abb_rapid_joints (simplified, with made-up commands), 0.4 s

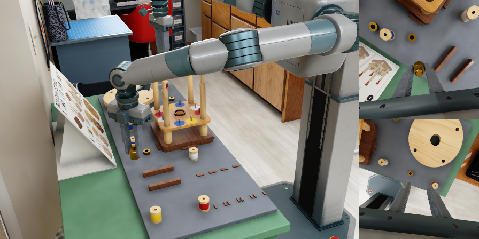R joints 105 58 -96 118 -80 92 48, 517 -313 214, 0 0 -100, 21 -98 0, 45. L joints 97 18 -116 61 -72 73 -97, 763 165 79, 0 0 -100, -70 71 0, 31. Torso joints 735. Base. Camera 917 1204 749, -25 -84 -48, -95 31 -5
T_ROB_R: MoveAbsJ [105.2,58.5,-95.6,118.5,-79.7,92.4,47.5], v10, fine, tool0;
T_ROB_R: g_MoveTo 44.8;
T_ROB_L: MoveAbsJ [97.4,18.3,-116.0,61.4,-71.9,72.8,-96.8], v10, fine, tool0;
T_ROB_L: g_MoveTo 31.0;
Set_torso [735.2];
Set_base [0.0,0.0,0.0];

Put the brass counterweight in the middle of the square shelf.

T_ROB_L: MoveAbsJ [104.3,15.9,-114.1,69.7,-69.6,76.4,-87.1], v300, fine, tool0;
T_ROB_L: g_MoveTo 0.0;
Set_base [0.0,0.1,0.0];
